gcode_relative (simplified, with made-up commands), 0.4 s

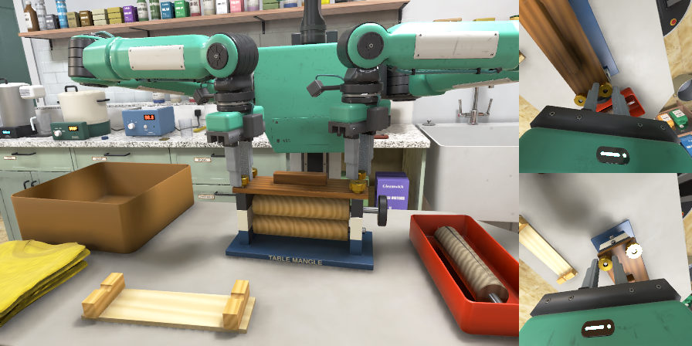R 543 -117 146, -1 1 -100, -92 39 1, 25. L 510 92 149, 0 0 -100, -74 68 0, 25. Base. Camera 1138 32 334, -94 -18 -29, -17 98 -5

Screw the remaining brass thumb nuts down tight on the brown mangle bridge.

T1 G91 G1 X-0.3 Y0.1 Z-0.3 A-0.8 B0.0 C-50.7 S20.9
T2 G91 G1 X0.0 Y0.1 Z0.3 A0.0 B0.0 C-50.8 S21.0
